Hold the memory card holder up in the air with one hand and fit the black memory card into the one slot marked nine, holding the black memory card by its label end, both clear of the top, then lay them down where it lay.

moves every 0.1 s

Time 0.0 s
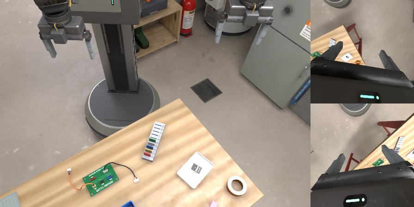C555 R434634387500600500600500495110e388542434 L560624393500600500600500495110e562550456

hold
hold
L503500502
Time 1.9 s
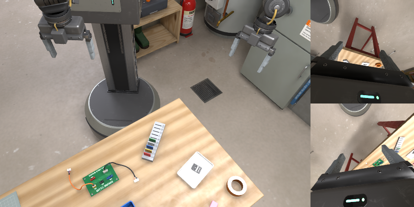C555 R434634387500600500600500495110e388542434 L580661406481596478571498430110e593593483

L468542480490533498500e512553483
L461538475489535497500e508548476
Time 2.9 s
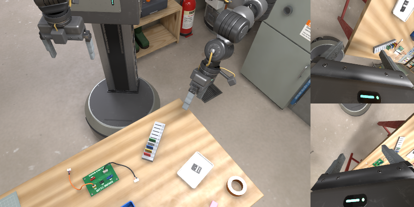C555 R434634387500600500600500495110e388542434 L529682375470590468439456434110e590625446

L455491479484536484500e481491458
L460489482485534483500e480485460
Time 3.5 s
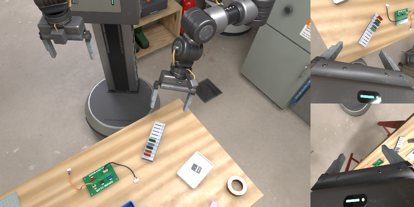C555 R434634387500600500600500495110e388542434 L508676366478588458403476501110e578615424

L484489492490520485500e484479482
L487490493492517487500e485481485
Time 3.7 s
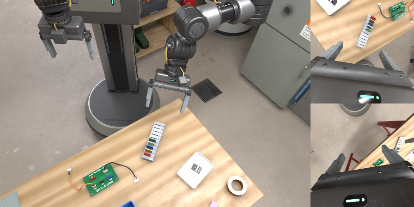C555 R434634387500600500600500495110e388542434 L506674364480587456402484513110e574610420

L490492495493514489500e488484489
L492493496494511492500e489486492
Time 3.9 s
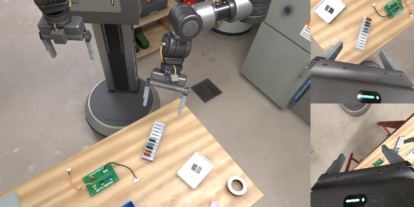C555 R434634387500600500600500495110e388542434 L503672363483586453403495526110e572607417

L495494497496507494500
L498497499498504496500
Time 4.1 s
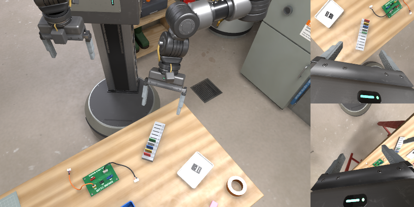C555 R434634387500600500600500495110e388542434 L502671362484586451405499530110e570604416

hold
L500500500
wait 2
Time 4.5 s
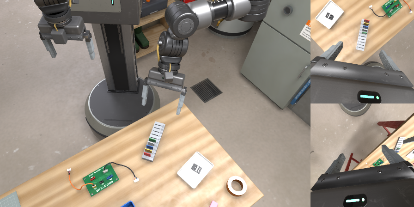C555 R434634387500600500600500495110e388542434 L502671362484586451405500531110e570604415

L499501500500500500460
L499503500500500500460
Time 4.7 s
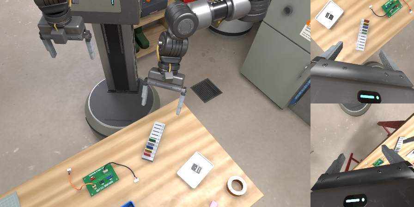C555 R434634387500600500600500495110e388542434 L502671362484586451405500531110e570604415

L500508500500500500460
L500514500500500500461
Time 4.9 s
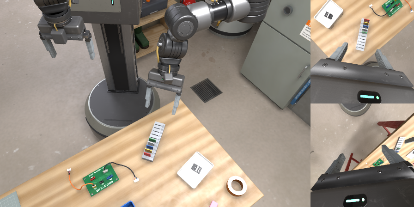C555 R434634387500600500600500495110e388542434 L502673362484586451405500531076e570605415

L501520500
L500523500
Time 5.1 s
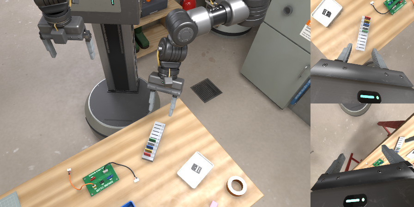C555 R434634387500600500600500495110e388542434 L502677362484586451405500531058e570608415

L500520500
L500515501
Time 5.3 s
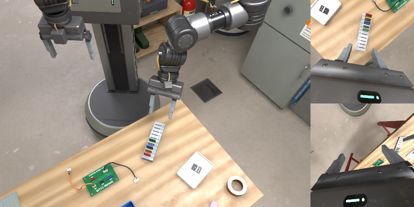C555 R434634387500600500600500495110e388542434 L502681362484586451405500531058e570611414

L500509501
L500504500
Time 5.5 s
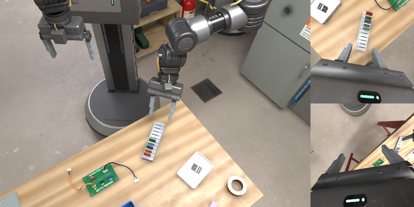C555 R434634387500600500600500495110e388542434 L502683362484586451405500531058e570612414

hold
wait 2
L500501500
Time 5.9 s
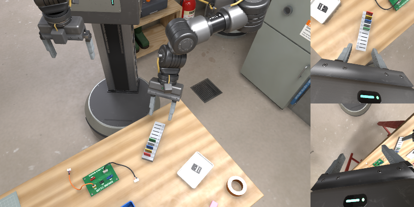C555 R434634387500600500600500495110e388542434 L502683362484586451405500531058e570612414

L500503500
L499508499
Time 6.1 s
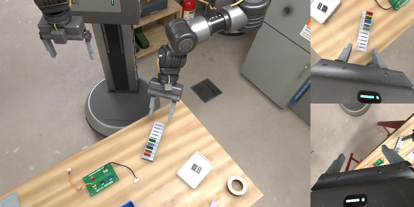C555 R434634387500600500600500495110e388542434 L502684362484586451405500531058e570613414

L499513498
L499519497
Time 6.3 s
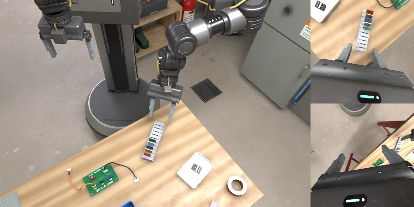C555 R434634387500600500600500495110e388542434 L502685362484586451405500531058e570614414

L499522496
L498522496
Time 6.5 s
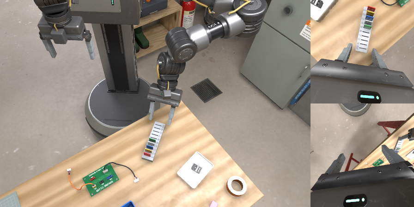C555 R434634387500600500600500495110e388542434 L502691361485586451405500531058e569617413

L499519497e499510498
L499515498e499506498
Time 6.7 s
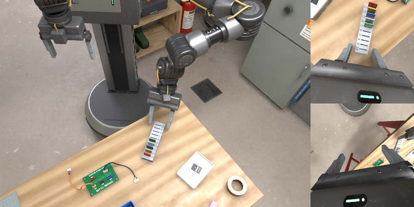C555 R434634387500600500600500495110e388542434 L502695360485586451405500531058e569620413

L499510499
L499505500
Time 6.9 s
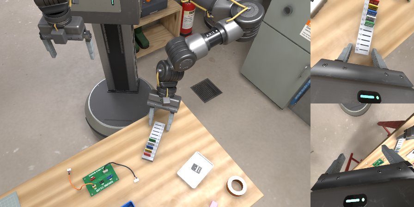C555 R434634387500600500600500495110e388542434 L502697360484586451405500531058e569621413

L500502500
hold
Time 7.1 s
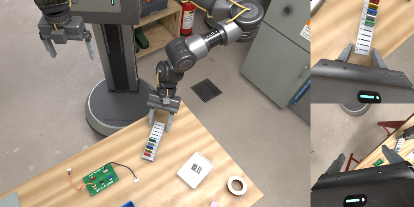C555 R434634387500600500600500495110e388542434 L501698360484586451405500531058e569621413

hold
L500500500500500500460
L500500500500500500460
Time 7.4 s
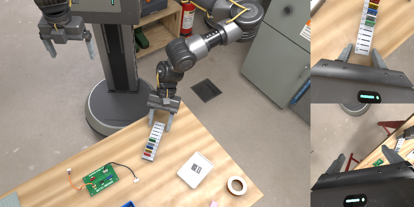C555 R434634387500600500600500495110e388542434 L501698360484586451405500531058e569621413

L500500500500500500460
L500500500500500500460
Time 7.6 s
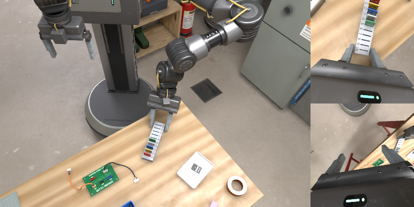C555 R434634387500600500600500495110e388542434 L502698360484586451405500531041e569621413

L500500500500500500460
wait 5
L500498500
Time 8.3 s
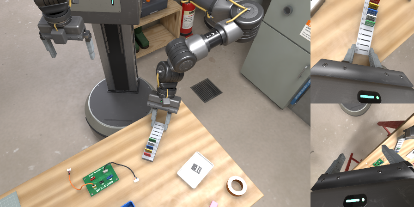C555 R434634387500600500600500495110e388542434 L502698360484586451405500531039e569621413

R499501499501501500500 L500496500
R498503498502504500500 L500489500
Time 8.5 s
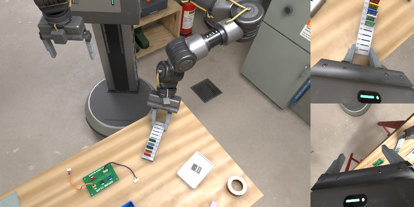C555 R434634387500600500600500495110e388542434 L502697360484586451405500531039e569621413

R497506496504507500500 L499482500
R496509493507511499500 L496473501501502500500
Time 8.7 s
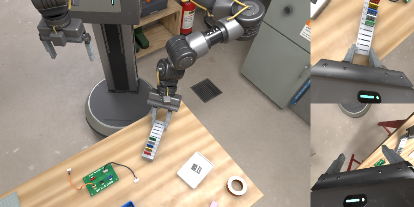C555 R434635386500600503599500490110e388544432 L502694360484586451405500531039e569619413

R495511490509514499500 L493468502502504500500
R493515487511518499500 L485468504505508500500
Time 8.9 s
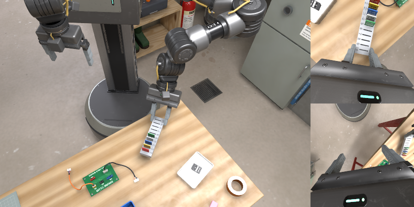C555 R433637385501600508599500483110e387547428 L501689360483586452405500532039e569615413

R492518485513521499488 L476471506508513500500
R492520483515524498500 L467476509511519501500
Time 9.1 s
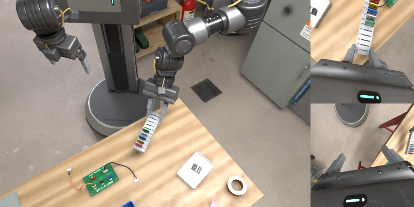C555 R431641381504598518594502466110e385552422 L496682361479589459409498541039e566611411

R491521481517526498470 L461479511513523501500
R491522480517527498500 L459481512514524501500e472482481
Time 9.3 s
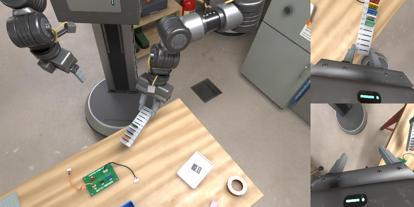C555 R430645377510595528586506450087e382559414 L488677364473592471417493555039e562608408

R492522480517527499475 L459480513515525501500e468480480
R492522480517527499500 L459480514515525501500
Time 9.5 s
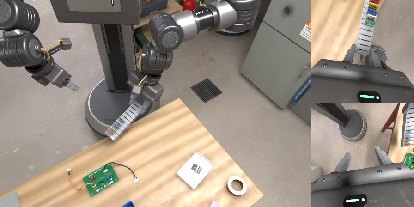C555 R429649374515592535578511439073e380568408 L482674366470594482424488564039e556603404

R493521481517527498500 L460480514514524501500
R493521480516527498500 L461480513514524501500e457481481
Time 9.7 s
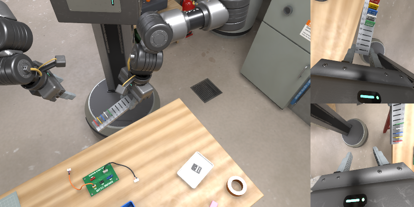C555 R427654369526586544562521424062e377576403 L472669369467594501440478577039e547600399

R493519480515525499500 L463481513513523501500e452475484
R494516484513521499500 L470484510511519501500e458477489
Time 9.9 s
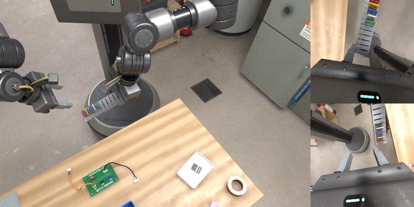C555 R425658365535580548547529417062e374585399 L464665372468593516454470584039e538595396

R497512488510516499500 L479488508508514501500e466482493
R499507493506509499500 L488492505505508500500e478487497
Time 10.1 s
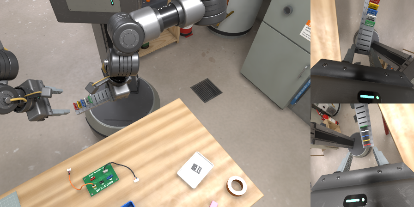C555 R424661362542576550537536414062e372590396 L459663373470592525463464586039e530591394

R501503497502504500500 L495496503502504500500e489490500
hold
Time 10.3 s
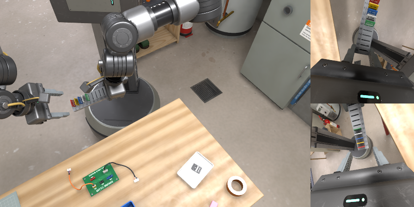C555 R424662361543575550534538414062e372592396 L458662374471591528466463586039e527589394

hold
hold
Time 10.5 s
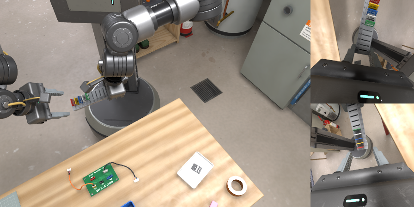C555 R424662361543575550534538414062e372592396 L458662374471591528467463587039e527589394

hold
hold
R501502502
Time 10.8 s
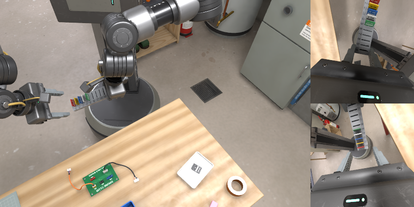C555 R424662361543575550534537414062e372592396 L458662374471591528467463587039e527589394

R504506505
R506511508
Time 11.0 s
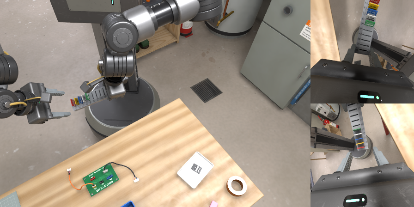C555 R425663362543575550534537414062e372592396 L458662374471591528466463587039e527589394

R509515510
R511518512500501500500
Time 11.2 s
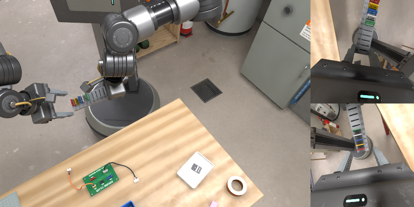C555 R427666364543575550534537414062e371594395 L458662374471591528466463587039e527589394

R511518513
R510516512
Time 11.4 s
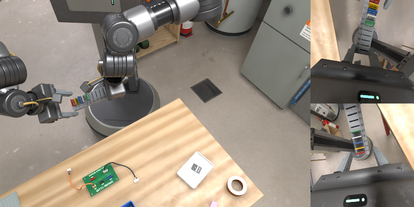C555 R429670367544575549533538413062e369596395 L458662374471591528466463586039e527589394

R507512508
R505508505
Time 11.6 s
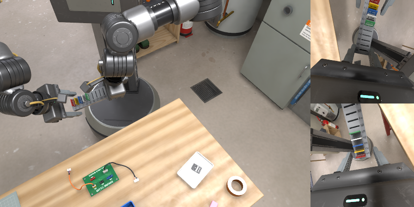C555 R431673368544575549533537413062e368597395 L458662374471591528466463587039e527589394

R503504503
hold
